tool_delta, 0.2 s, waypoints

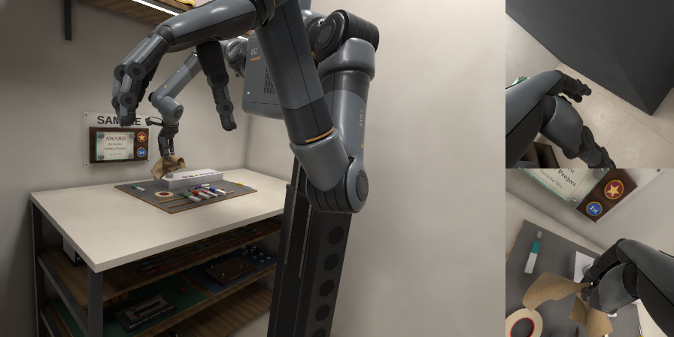R -339 232 1206, 14 99 2, -47 4 88, 0, tips 17 43 121, 24 57 124, 6 54 124, -13 51 121. L -82 18 346, -1 100 0, 89 1 45, 96, tips 17 13 122, 29 -106 123, 6 -107 125, -18 -107 121. Base. Camera 402, 2 20 98, 99 -11 0

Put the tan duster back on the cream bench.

R544453500498503479500t502512495i499490496m500497499r500501500 L500500500t500500500i500500500m500500500r500500500 B500500500
